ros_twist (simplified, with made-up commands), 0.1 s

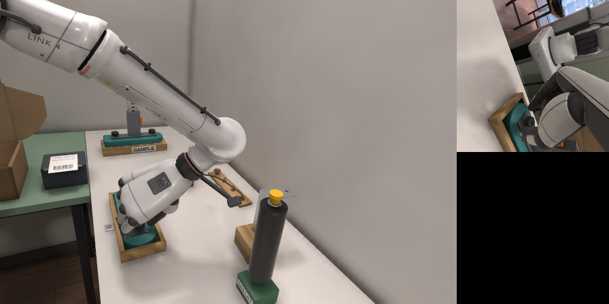R 482 -39 63, 1 52 -85, -100 1 0, 17, tips 20 31 177, 22 90 180, 9 47 117, -14 60 80, -30 59 73. Base. Camera 252 -506 494, 68 62 -40, 70 -71 10

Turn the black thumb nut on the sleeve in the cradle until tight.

twist: {linear: {x: 0.033, y: 0.122, z: -0.001}, angular: {x: 0.00, y: 0.00, z: 0.00}}
gripper: {position: 0.010}
thumb: {thumb_x: 0.000, thumb_y: 0.000, thumb_z: 0.000}
index: {index_x: 0.000, index_y: 0.000, index_z: 0.000}
middle: {middle_x: 0.000, middle_y: 0.000, middle_z: 0.000}
ring: {ring_x: 0.000, ring_y: 0.000, ring_z: 0.000}
little: {little_x: 0.000, little_y: 0.000, little_z: 0.000}
cmd_vel: {linear: {x: 0.000, y: 0.000}, angular: {z: 0.00}}
